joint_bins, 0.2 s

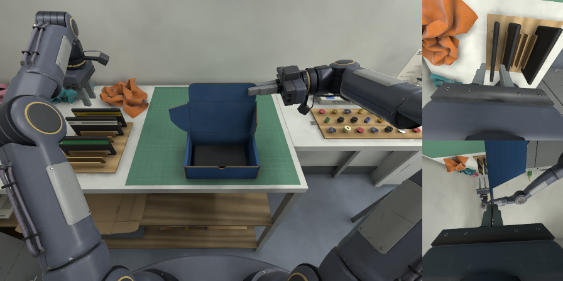R joints 16 27 11 80 55 85 74, 508 -112 1058, 0 99 -17, -100 0 0, 2. L joints 10 45 5 31 -29 99 -103, 601 405 959, 0 10 -99, -100 0 0, 30. Torso joints 367. Base. Head 0 49. Camera 51 0 1378, 66 0 -76, 0 -100 0

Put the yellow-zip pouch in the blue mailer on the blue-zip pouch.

128 128 128 128 128 128 128 1 131 122 128 152 129 111 134 71 128 128 128 128 128 128
